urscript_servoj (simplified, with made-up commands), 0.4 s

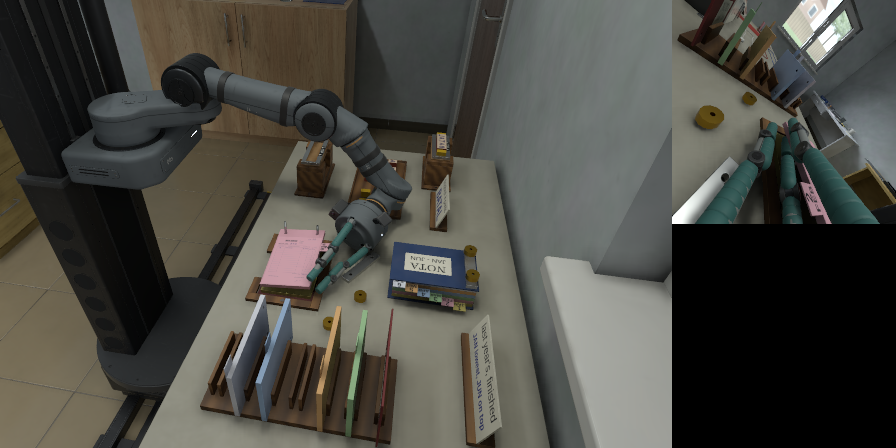R joints -25 29 91 52 -106 116 -162, 532 -233 33, -43 -89 -17, -11 -14 98, 21. Torso joints 657. Base. Camera 664 -827 655, -12 77 -62, 99 17 2
servoj([-0.4343, 0.5120, 1.5809, 0.9030, -1.8535, 2.0316, -2.8212])
rq_move(213)
set_torso([0.657])
set_base([0.000, 0.000, 0.0000])

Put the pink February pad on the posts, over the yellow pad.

servoj([-0.4509, 0.5354, 1.4022, 0.9700, -1.8203, 1.9413, -2.8412])
